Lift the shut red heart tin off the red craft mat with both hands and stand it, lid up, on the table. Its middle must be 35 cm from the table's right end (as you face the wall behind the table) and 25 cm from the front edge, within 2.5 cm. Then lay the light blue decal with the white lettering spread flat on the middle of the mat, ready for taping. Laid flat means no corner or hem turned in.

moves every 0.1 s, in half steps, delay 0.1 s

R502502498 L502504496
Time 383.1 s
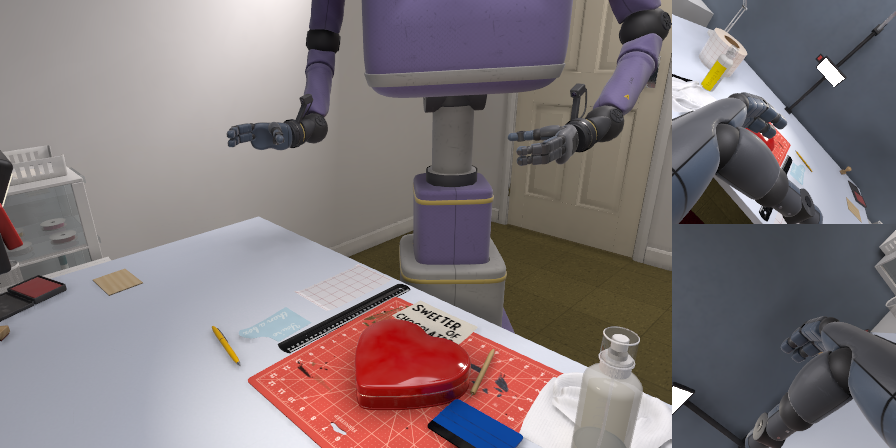C521 R455545494493505400400495507082t517489604i526592607m507592607e491499586 L584551470402513516514486598083t517511604i526408607m507408607e670504529

L502504498t509494502i500497499m500497499
L500504496t536472499i500489497m500489497
Lt550446486i500473488m500473488
Lt539427469i500473486m500473486
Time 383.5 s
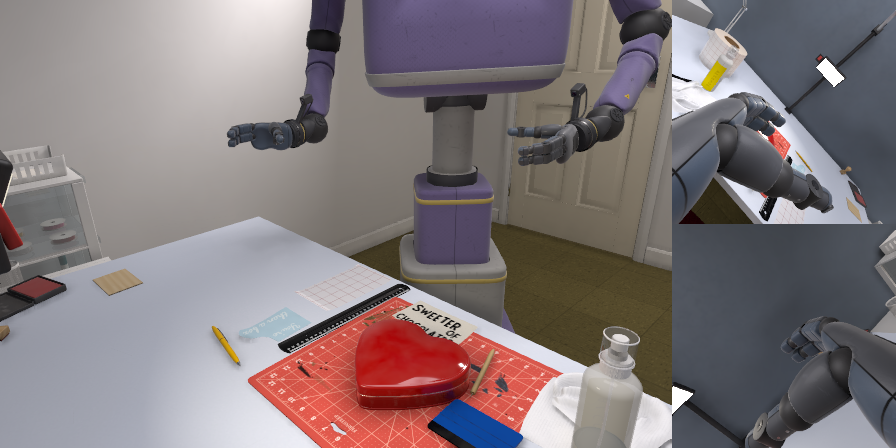C521 R455545494493505400400495507082t517489604i526592607m507592607e491499586 L584551470402514516514486598080t540497606i526401605m507401605e670504529

Lt502425459i500479486m500479486
R504500498 Lt483449470i500489491m500489491
Li500494494m500494494
Lt490492496i500496496m500496496
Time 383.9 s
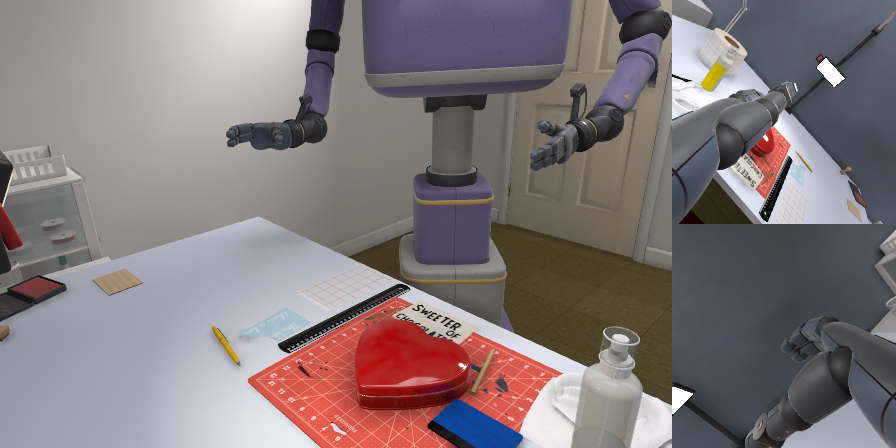C521 R454545494493505400400495507082t517489604i526592607m507592607e491499586 L584551470402514516514486598026t558417566i526375590m507375590e670504529

Lt495497499i500497497m500497497
Lt498499500
Re493494515 Li500498498m500498498e507502515
Re496498520 L502502498e513508515
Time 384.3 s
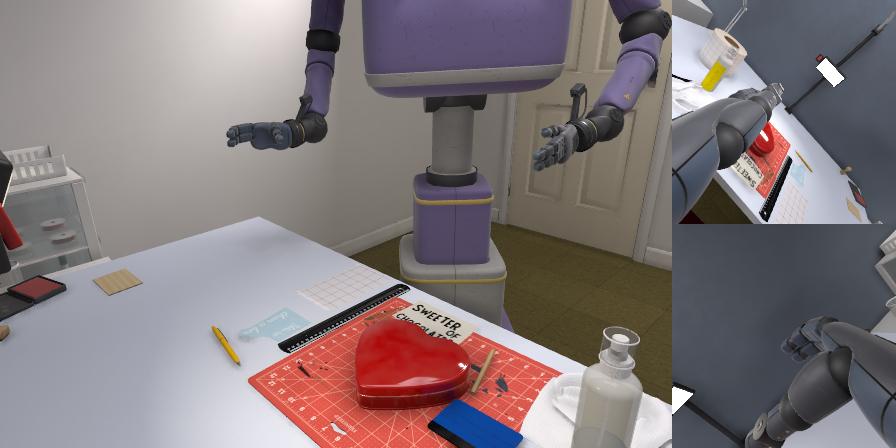C521 R454545494493505400400495507082t517489604i526592607m507592607e491499586 L584551470402514516514486598025t551412564i526372586m507372586e670504529

R502500498e496504524 L502502498t500500499e517512514
Re496506526 Le519514514
Re496508526 Le521518512
R502500498e497510528 Le523520512
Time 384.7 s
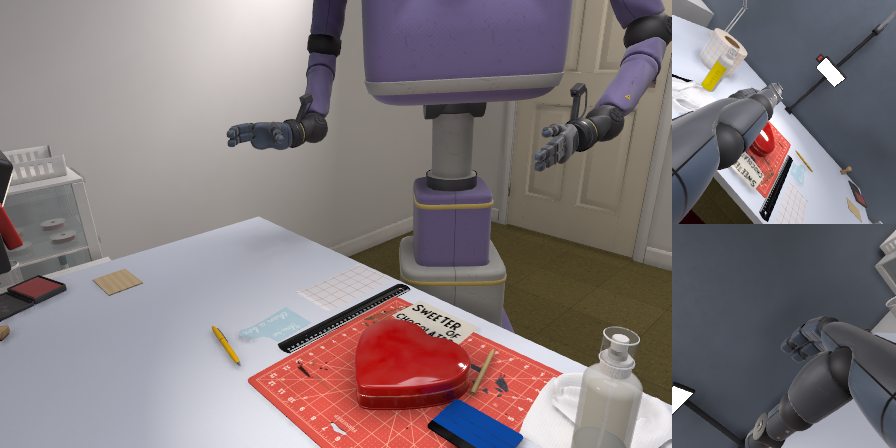C521 R455545494493505400400495507082t517489604i526592607m507592607e491502588 L584551470402514516514486598026t551412563i526371585m507371585e673507529

Re499512530 Lt500499500e525522510
R502500498e499514530 Lt499499500e525524510
Re501516528 Lt500499500e525524508
Re501516528 Le525524508
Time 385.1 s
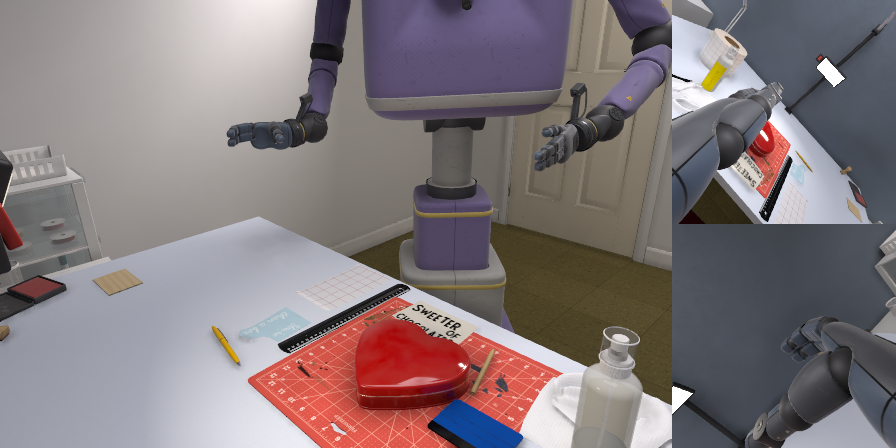C521 R455545494493505400400495507082t517489604i526592607m507592607e493507592 L584551470402514516514486598026t551412563i526371585m507371585e678512528

Re500516526 L502502498e525524506
Re500514526 Lt498500500e522524504
R502502498e500512524 Lt497499501e520522504
Re498508522 L502504498t495498501e516520505
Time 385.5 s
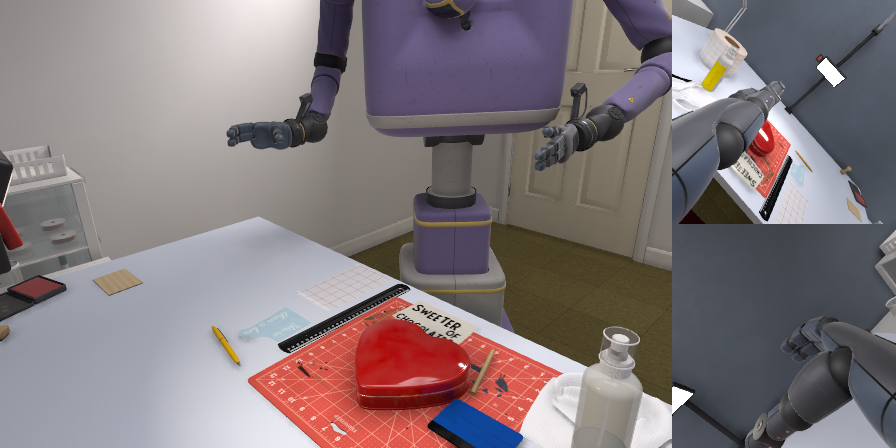C521 R455545494493505400400495507082t517489604i526592607m507592607e495513596 L584551470402514516514486598027t554413563i526371585m507371585e683517527

Re498506520 Lt494498500e514516505
Re497502516 Lt497499500e511514505
Re495498514 L502506496t501500500e509510507
R502504498 Le505508508
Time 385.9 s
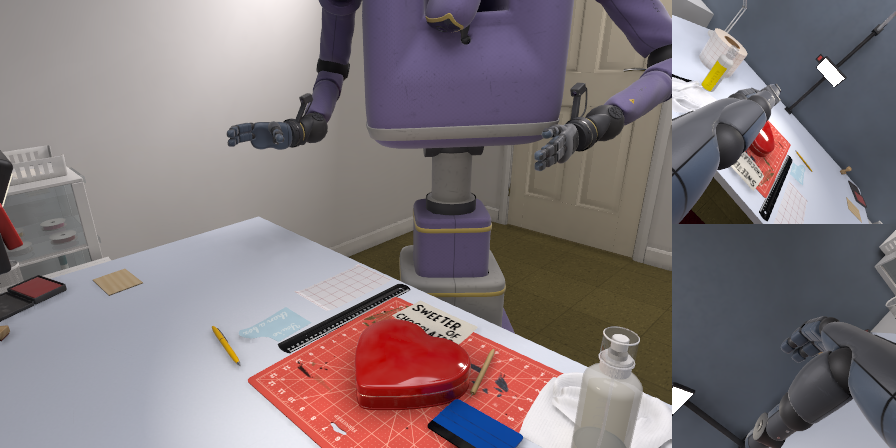C521 R455545494493505400400495507082t517489604i526592607m507592607e496517598 L584551470402514516514486598025t549411563i526371585m507371585e686521525

R500504498
L502504498t501500500
hold
hold
Lt498499500
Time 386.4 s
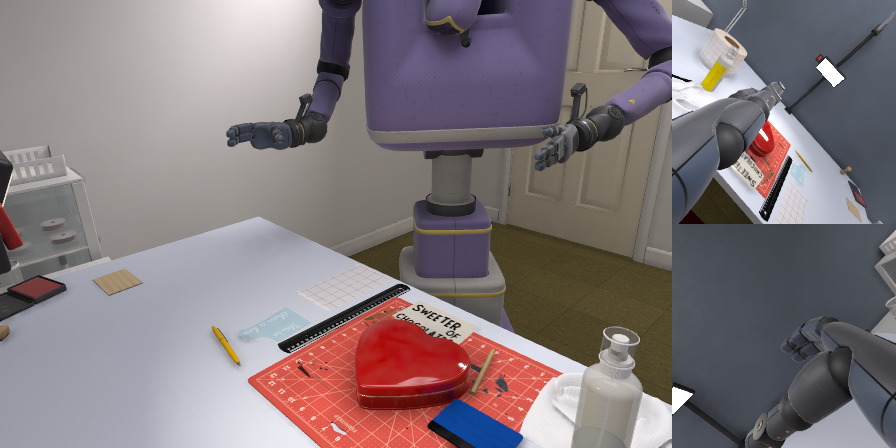C521 R454545495493505400400495507082t517489604i526592607m507592607e496518598 L584551470402514516514486598026t553412563i526371585m507371585e686521525

Lt497499500
hold
Lt499500500
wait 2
R508498483500494502500e472486507 L506496475502492496500t499500500
